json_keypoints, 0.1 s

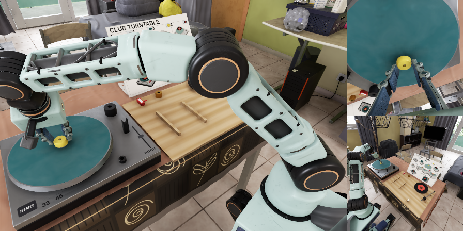R 584 365 133, 38 -18 -91, 43 90 0, 35. Base. Camera 39 476 583, 52 -58 -63, -73 -69 2
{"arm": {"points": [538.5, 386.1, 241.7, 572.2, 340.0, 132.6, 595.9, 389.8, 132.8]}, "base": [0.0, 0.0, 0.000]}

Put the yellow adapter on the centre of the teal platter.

{"arm": {"points": [538.5, 386.2, 234.0, 579.8, 355.9, 125.0, 588.4, 373.9, 125.1]}, "base": [0.0, -0.1, 0.000]}
